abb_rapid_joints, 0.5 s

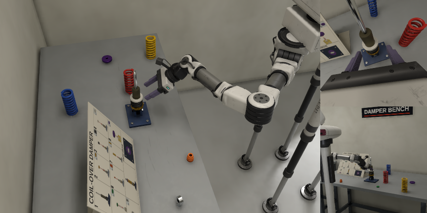R joints -47 95 95 124 139 63 -78, 798 -143 927, 76 -19 -62, -24 -97 1, 72. Torso joints 602. Base. Camera 1057 861 1937, -20 -65 -73, -95 30 0
MoveAbsJ [-47.1,95.4,95.4,123.7,138.8,63.5,-78.3], vmax, fine, tool0;
g_MoveTo 71.9;
Set_torso [601.7];
Set_base [0.0,0.0,0.0];

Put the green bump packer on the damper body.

MoveAbsJ [-42.1,92.1,100.0,135.2,147.2,68.8,-84.1], vmax, fine, tool0;
g_MoveTo 59.2;
Set_torso [600.4];
